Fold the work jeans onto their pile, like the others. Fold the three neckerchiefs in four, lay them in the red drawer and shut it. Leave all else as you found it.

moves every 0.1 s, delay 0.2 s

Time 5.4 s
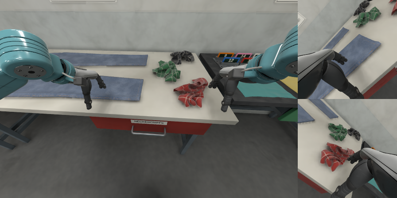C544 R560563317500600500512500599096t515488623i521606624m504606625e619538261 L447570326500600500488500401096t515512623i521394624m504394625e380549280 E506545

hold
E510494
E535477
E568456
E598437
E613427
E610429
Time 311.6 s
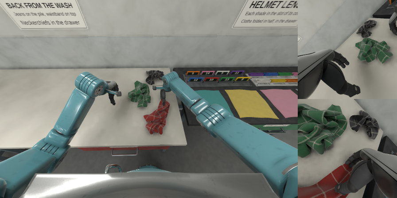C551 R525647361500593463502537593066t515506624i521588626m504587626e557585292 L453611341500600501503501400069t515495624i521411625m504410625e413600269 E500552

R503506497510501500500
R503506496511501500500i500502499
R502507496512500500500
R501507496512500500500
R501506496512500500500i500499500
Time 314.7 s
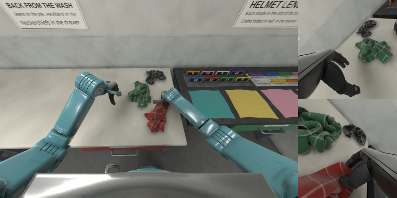C551 R525651360500600500502500600024t516533621i520569624m504575624e568599276 L453611341500600500503500400069t515495624i521411625m504410625e413600269 E500552

R500504499t499495502m500497501
Rt499495502i500501501
R501505499m500498501
Rt500493501i501504501m500501501
Rt500488501i500508501m500506501
Rt500485502i500511501m500509501
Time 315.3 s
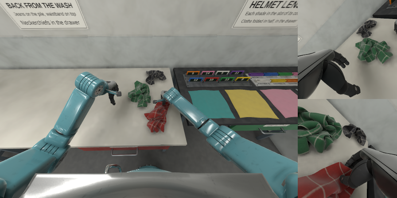C551 R525651360500600500502500600022t516531623i521567625m504569624e568599277 L453611341500600501503501400069t515495624i521411625m504410625e413600269 E500552

Rt500486501i500511501m500509501
Rt500488501i500509500m500508501
Rt500490501i500506500
R501505498t500492500m500505501
Rt500499500i500498500m500499500
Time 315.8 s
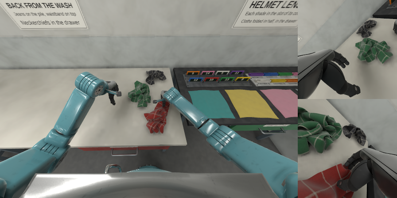C551 R525650360500600500502500600048t515516624i521580625m504578625e568599277 L453611341500600501503501400069t515495624i521411625m504410625e413600269 E500552

R501505498500500500500t500507499m500499500
Rt501519498i500491499m500495500
Rt502529495i500485498m500492499
Rt503530492i500482497m500490498
Rt502521493i500485497m500490498
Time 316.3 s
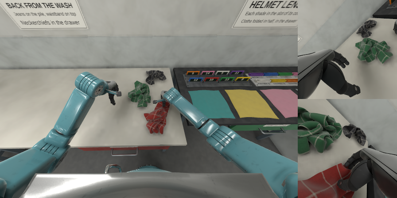C551 R525650360500600500502500600038t515523623i521575625m504577625e568599276 L453611341500600501503501400069t515495624i521411625m504410625e413600269 E500552

R501504499t500506499i500494499m500493500
Rt499495504i500501501m500497501
R501504500t499492505i500503502
Rt499492504m500500502
Ri500504502
R501505499t499493502i500505502m500502502
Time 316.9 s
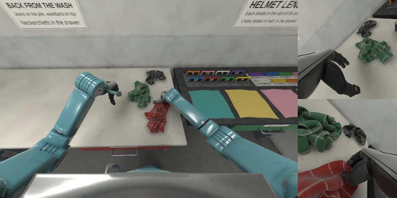C551 R525651360500600500502500600007t516540621i521560623m504564623e568599276 L453611341500600501503501400069t515495624i521411625m504410625e413600269 E500552

Rt499488502i500507502m500505502
Rt499486502i500509502m500507502
R501505498t500486501i500509501m500507501
Rt500488501i501508501m500506501
Rt500491501i501507501m500505501
R501505499t500493501m500504501
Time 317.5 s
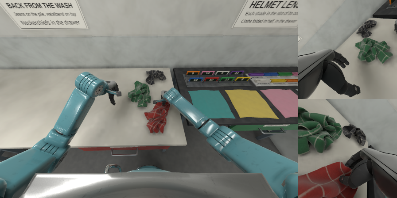C551 R525651360500600500502500600025t515528624i521567625m504568625e568599276 L453611341500600501503501400069t515495624i521411625m504410625e413600269 E500552

Rt500500501i500500501m500500501
Rt500507499i500496499m500499500
Rt501518496i499489497m500495499
R501505499t503528492i499483495m500492498
R501504499t503525492i499485496m500492498
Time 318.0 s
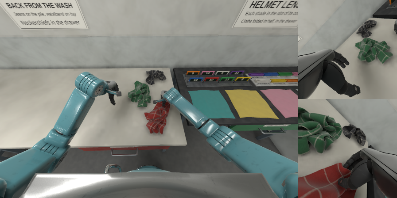C551 R525651360500600500502500600025t515528623i521566624m504569624e568599276 L453611341500600501503501400069t515495624i521411625m504410625e413600269 E500552

Rt502517494i500489497m500493499
R501503499t501509497
R501504499t500505499i500494499
Rt500501500i500496500m500500501
Rt499499501i500498500
